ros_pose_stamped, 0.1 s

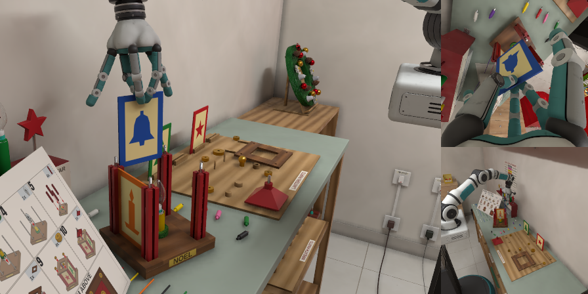R 636 371 320, -20 8 -98, -89 39 22, 1, tips 0 -5 145, 89 -29 145, 5 8 148, -6 9 148, -95 -31 143. Base. Camera 155 1086 526, 36 -87 -34, -91 -40 6
pose: {position: {x: 0.6358, y: 0.3711, z: 0.3200}, orientation: {x: 0.545, y: -0.831, z: -0.091, w: 0.063}}
gripper: {position: 0.0007}
thumb: {thumb_x: 0.0000, thumb_y: -0.0045, thumb_z: 0.1446}
index: {index_x: 0.0893, index_y: -0.0289, index_z: 0.1452}
middle: {middle_x: 0.0050, middle_y: 0.0085, middle_z: 0.1479}
ring: {ring_x: -0.0060, ring_y: 0.0089, ring_z: 0.1484}
little: {little_x: -0.0945, little_y: -0.0309, little_z: 0.1434}
base: {forward: 0.0000, left: 0.0000, turn_left: 0.000}

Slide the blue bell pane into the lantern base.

pose: {position: {x: 0.6366, y: 0.3716, z: 0.2927}, orientation: {x: 0.545, y: -0.831, z: -0.092, w: 0.063}}
gripper: {position: 0.0191}
thumb: {thumb_x: -0.0040, thumb_y: 0.0165, thumb_z: 0.1287}
index: {index_x: 0.0890, index_y: -0.0287, index_z: 0.1454}
middle: {middle_x: -0.0150, middle_y: -0.0175, middle_z: 0.1219}
ring: {ring_x: 0.0091, ring_y: -0.0084, ring_z: 0.1342}
little: {little_x: -0.0987, little_y: -0.0319, little_z: 0.1403}
base: {forward: 0.0000, left: -0.0002, turn_left: 0.000}
